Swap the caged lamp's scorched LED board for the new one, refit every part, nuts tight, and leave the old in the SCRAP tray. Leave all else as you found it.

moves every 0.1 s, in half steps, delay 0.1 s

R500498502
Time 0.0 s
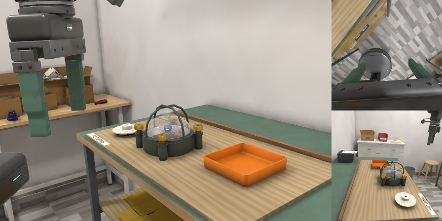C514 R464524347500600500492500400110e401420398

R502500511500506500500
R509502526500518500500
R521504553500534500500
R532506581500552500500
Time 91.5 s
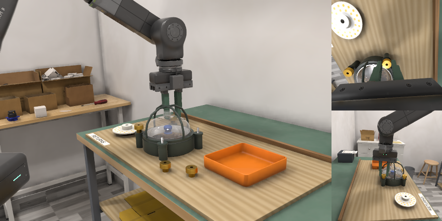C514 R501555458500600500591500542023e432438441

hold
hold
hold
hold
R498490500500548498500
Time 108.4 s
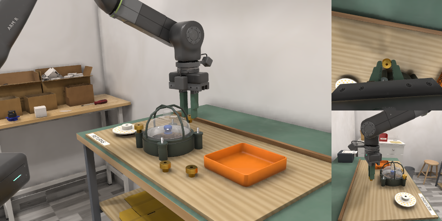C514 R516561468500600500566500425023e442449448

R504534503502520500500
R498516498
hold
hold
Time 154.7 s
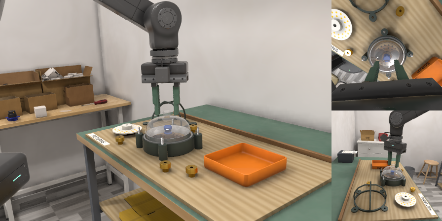C514 R498548439500600500598500482038e426431431

hold
hold
hold
R498498498500500500494
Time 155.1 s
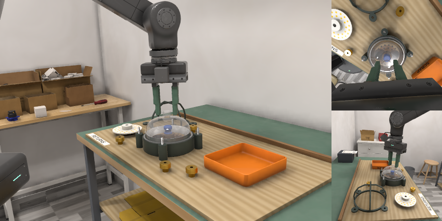C514 R498548439501600500598499482032e425431431

hold
R498498500500500500494
hold
R498498500500500500494
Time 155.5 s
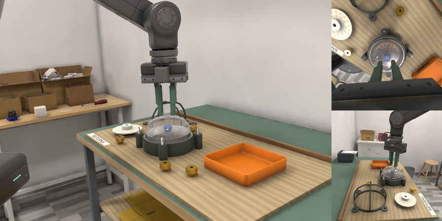C514 R498548439500600500598500482021e425431431

hold
R498498500500500500494
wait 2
R498478500
R498458500
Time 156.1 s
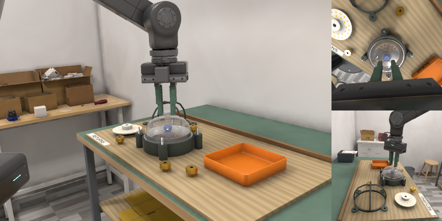C514 R498547439500600500598500482021e425431431

R498448498
R502450498
R522458500
R546470502
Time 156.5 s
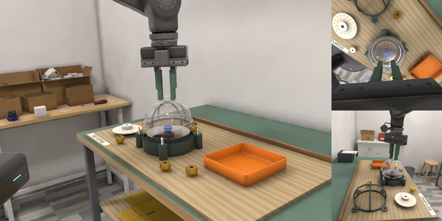C514 R500536439500600500598500482021e421429429

R581482503
R605490505
R615496505
R609500504
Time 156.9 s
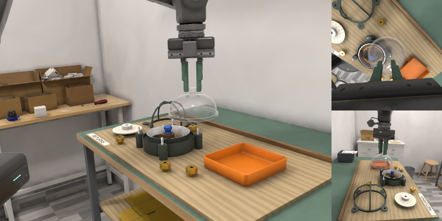C514 R521534440500600500598500482021e436439432

R589522504
R566546504
R538570501
R516580499
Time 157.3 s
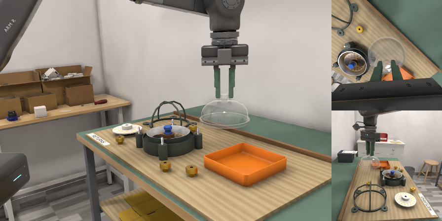C514 R537543441500600500598500482021e450451434

R504566499
R498544500
R496520499
hold
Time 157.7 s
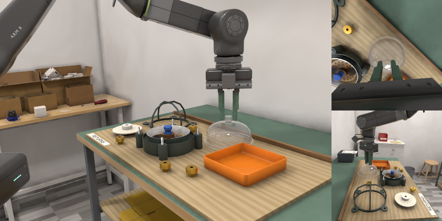C514 R537554441500600500598500482021e453455435

hold
R498498498500500500517
hold
hold
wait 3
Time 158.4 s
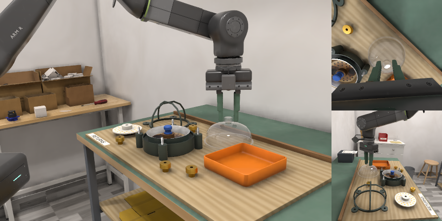C514 R537554441500600500598500482037e454456435

R498488500
R498470500
R480462498500500500494
R452472497
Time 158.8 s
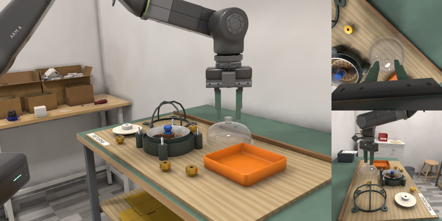C514 R537550441500600500598500482038e451453434

R420488495
R394500493
R379506492502500500496
R377508494
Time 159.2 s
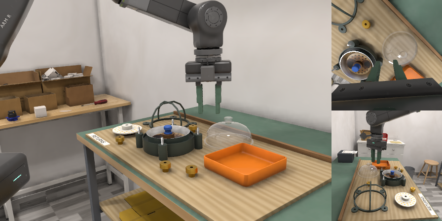C514 R522549440500600500598500481032e441443433

R396508493
R426506494
R458504496
hold
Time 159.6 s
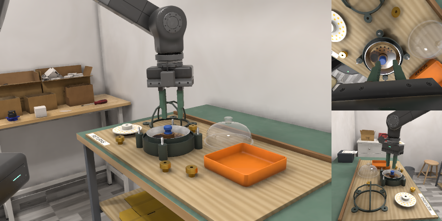C514 R499551439500600501598500482030e427432431

hold
hold
R498498500
hold
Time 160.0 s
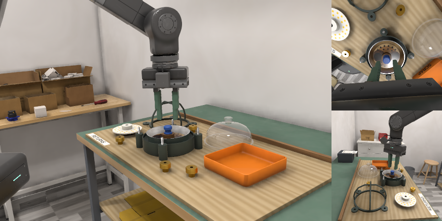C514 R498551439500600500598500482030e427432431

hold
R498498500
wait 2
R498516500
R498532500
R498536500
R496532499
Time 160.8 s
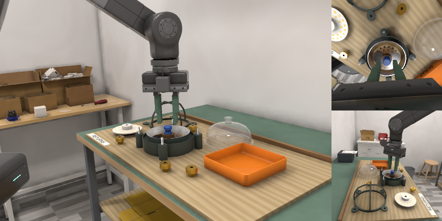C514 R498555439500600500598500482030e430435432

R496526499
R498516500
R498508498
R498502498
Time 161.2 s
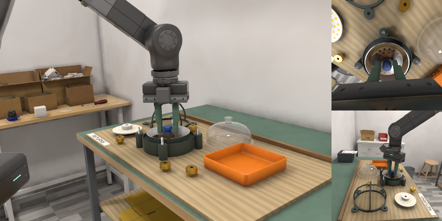C514 R498560439500600500598500482030e432436433

hold
R498500498498500500470
hold
hold
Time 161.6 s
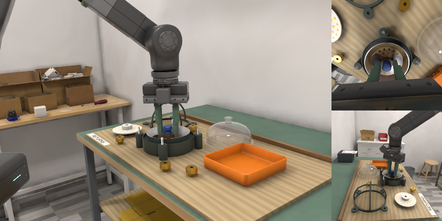C514 R498560439500600500598500482030e432436433

hold
hold
hold
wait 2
R498500498496502501500
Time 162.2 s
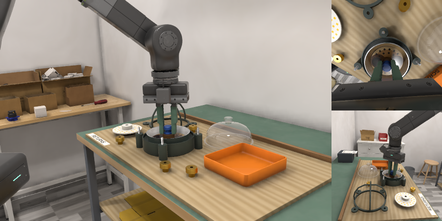C514 R498560439500600500598500482021e432436433

R498500498489502502500
R498500498486500501500
R498498498487500502500
R498498498500500500500
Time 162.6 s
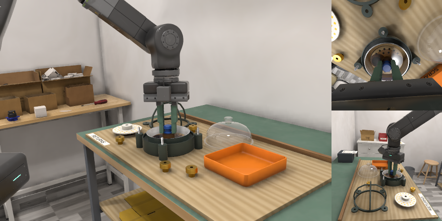C514 R498560439499600491598500481021e433437436

R498494498513500496500
R498484500515500497500
R498476500509500498500
R498482500
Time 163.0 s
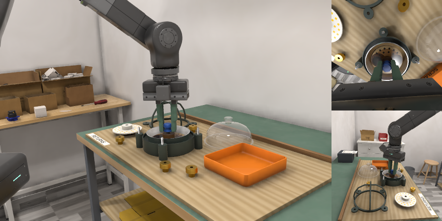C514 R498557439500600499598499481021e431435433

hold
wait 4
R498498498
hold
hold
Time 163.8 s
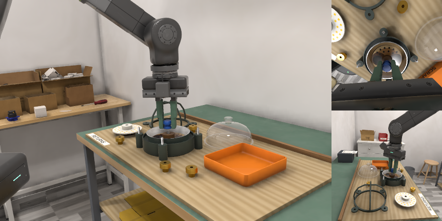C514 R498557439501600500598499481021e430435433

hold
R500484490
R504472476502500500500
R514472448
R522482423
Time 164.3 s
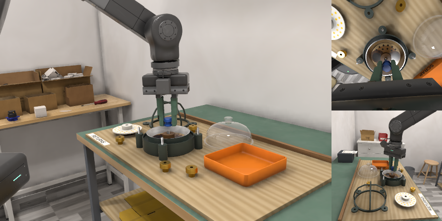C514 R498554437500600500598500481021e429433431

R524492413
R521502418
R516524438498500500500
R512548457
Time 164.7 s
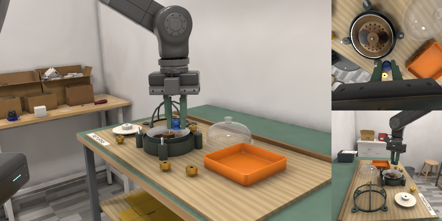C514 R504552419500600501598500481021e432434423

R507566475
R502570488
R498556498
R498536500
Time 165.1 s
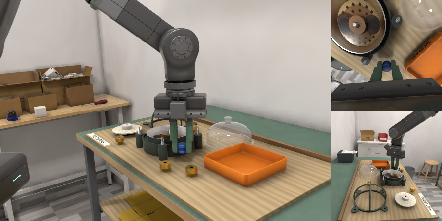C514 R506567413500600500598500481021e443442421

R498516500
R498506500
R498500500
hold
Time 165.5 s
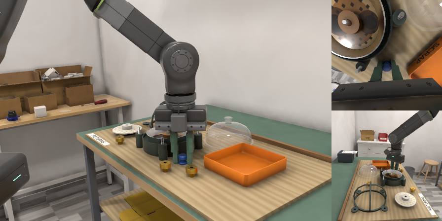C514 R506570413500600500598500481021e444443421

R498500500500500500515
hold
hold
hold
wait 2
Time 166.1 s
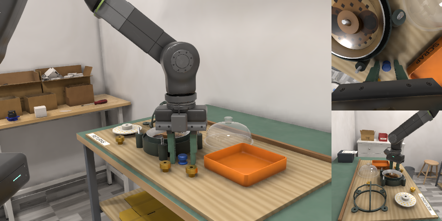C514 R506570413500600500598500481035e444443421

R496498499
R496480499
R498458502
R497442506
R495436513500500500510
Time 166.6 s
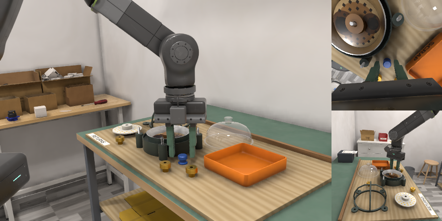C514 R505563413500600500598500481036e439439421

R488436534
R481444560
R472470584
R470498598
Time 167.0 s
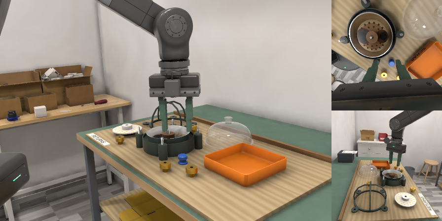C514 R502552426500600500598500481046e431434426

R473518580
R482524554
R489516524
R495504507
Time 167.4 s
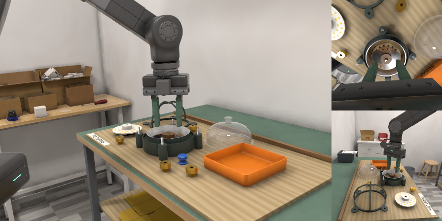C514 R498556439500600500598500481046e430434432

hold
hold
R500514498
R500528498
R498532500
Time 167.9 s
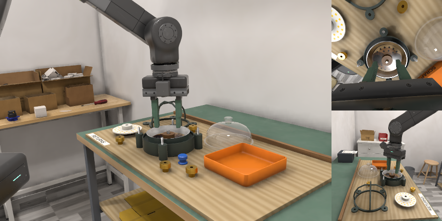C514 R498557439500600500598500481046e431435433

R498526500
R498514500
hold
hold
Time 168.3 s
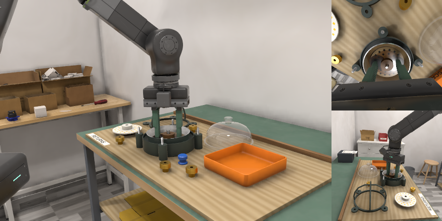C514 R498563439500600500598500481046e434437434

R498498498500500498494
hold
hold
hold
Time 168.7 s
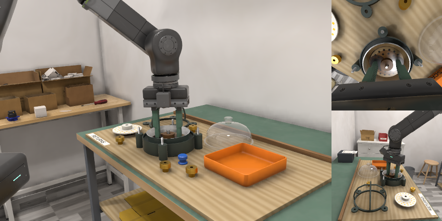C514 R498563439501600500598499481040e434437434

R498498500500500500494
hold
R498498500500500500494
hold
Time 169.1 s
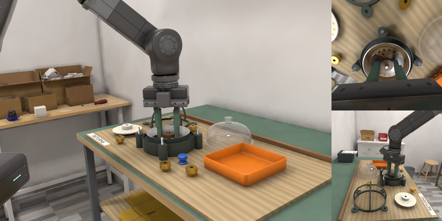C514 R498563439500600500598500481031e434437434

R498498500500500500494
hold
R498498498500500500494
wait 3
R500480500
R500460500
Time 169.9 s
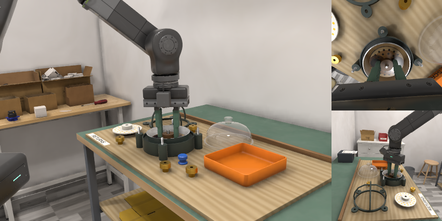C514 R498561439500600500598500481031e433437433

R501450496
R508454491
R528468471
R552482449
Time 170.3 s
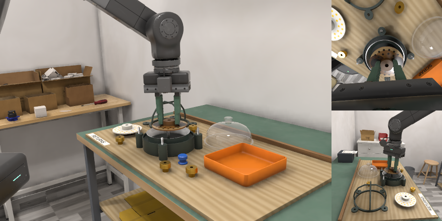C514 R500553437500600500598500481031e429434432

R572492432
R582498422
R584502418
R584502418
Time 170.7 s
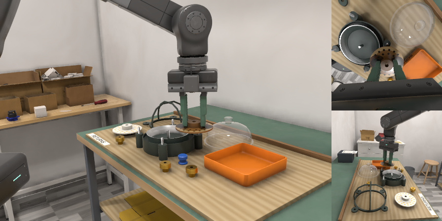C514 R518552420500600500598500481031e442441424

R582506420
R579514425
R562516442
R540514461
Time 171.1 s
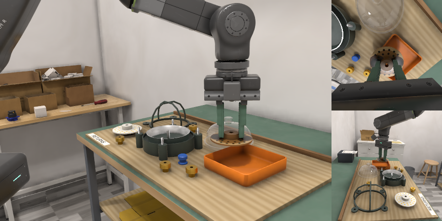C514 R535554404500600500598500481031e454453416

R518506481
R505500495
hold
hold
hold
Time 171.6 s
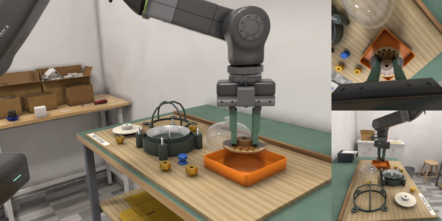C514 R538555402500600500598500481031e456455415

hold
hold
R498498502
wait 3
R500518502
R502538502
R500546502
